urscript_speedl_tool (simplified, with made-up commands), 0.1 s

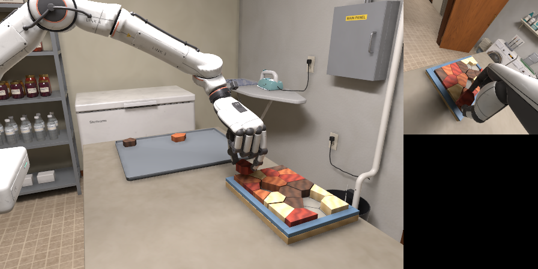R 121 351 786, -1 100 -1, 72 0 -70, 27, tips 21 33 177, 21 100 178, 9 63 92, -15 59 83, -31 58 75. Base. Camera 1283, -1 32 95, 100 2 0

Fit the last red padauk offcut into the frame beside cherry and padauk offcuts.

speedl(in_tool([-0.022, 0.133, 0.010, 0.05, 0.03, -0.64]), a=5)
rq_move(232)
set_thumb([0.000, 0.000, 0.000])
set_index([0.000, 0.000, 0.000])
set_middle([0.000, 0.000, 0.000])
set_ring([0.000, 0.000, 0.000])
set_little([0.000, 0.000, 0.000])
set_base([0.000, 0.000, 0.00])
